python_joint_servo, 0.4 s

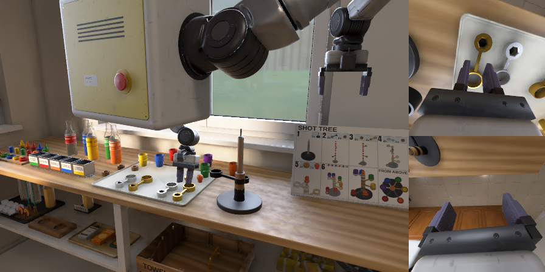R joints -21 125 16 124 114 -66 20, 398 -364 1238, 0 0 -100, 34 -94 0, 94. L joints 74 35 -124 106 81 -53 -92, 346 163 866, -28 -7 -96, -26 97 0, 28. Torso joints 561. Base. Camera -432 -508 1294, 78 58 -23, 59 -81 0
right.servo_j([-0.373, 2.182, 0.276, 2.161, 1.982, -1.144, 0.352])
right.gripper.move(0.094)
left.servo_j([1.295, 0.609, -2.172, 1.851, 1.418, -0.927, -1.614])
left.gripper.move(0.028)
torso.move(0.561)
base.move(0.000, 0.000, 0.000)

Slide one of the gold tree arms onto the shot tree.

right.servo_j([-0.374, 2.182, 0.276, 2.161, 1.982, -1.142, 0.353])
left.servo_j([1.260, 0.603, -2.170, 1.828, 1.359, -0.928, -1.653])
